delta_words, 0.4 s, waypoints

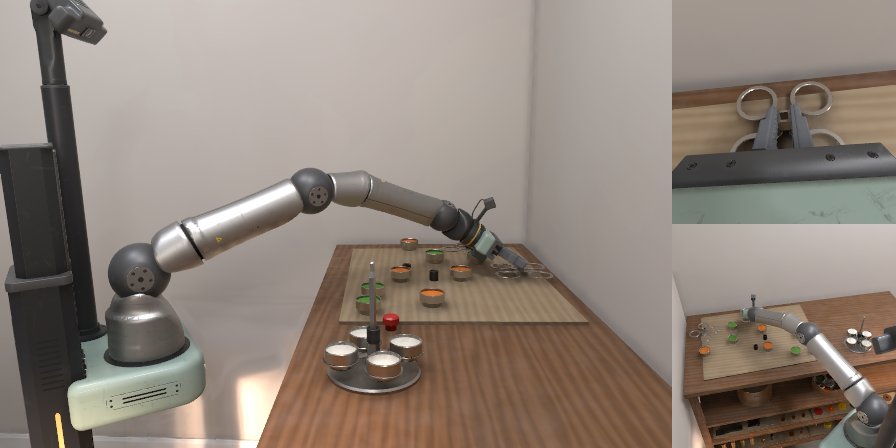R 442 364 1294, 84 53 -10, -11 0 -99, 15. Base. Camera 406, -1 19 98, 100 3 0

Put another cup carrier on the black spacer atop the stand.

R left 33 up 51 near 41 cw 11 close 7 B500500500
